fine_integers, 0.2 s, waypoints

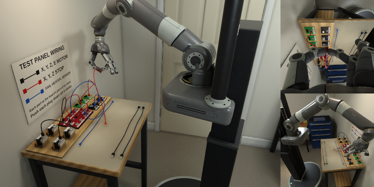R 685 -113 201, -12 27 -96, -98 -19 7, 2, tips 0 -15 159, 30 95 176, 0 11 161, -30 95 176. Base. Camera -155 898 694, 43 -78 -45, -88 -48 -1
68515,-11280,20067,-22953,19037,4018,207,0,-1474,15874,3034,9487,17586,0,1063,16066,-3034,9495,17605,0,0,0

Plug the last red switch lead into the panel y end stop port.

72093,-7533,18636,-22086,18448,5242,0,0,-254,15108,3034,9553,17588,0,-852,14853,-3034,9582,17591,-2,0,1
